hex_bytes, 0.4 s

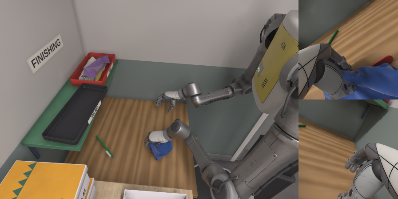R 127 772 792, -24 97 -5, -88 -19 43, 59, tips 12 14 134, 25 89 135, 7 89 135, -11 89 131. L 62 855 572, -5 100 7, 99 5 -13, 13, tips 16 -36 134, 25 -64 136, 7 -65 135, -12 -67 132. Base. Camera 885, 3 66 75, 100 -4 0

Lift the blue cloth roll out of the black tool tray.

8008008008008008006E98008008008008008008008008008008008007F87C084F7D67FE802FFF8017EF802800800800800800800800800800800800800
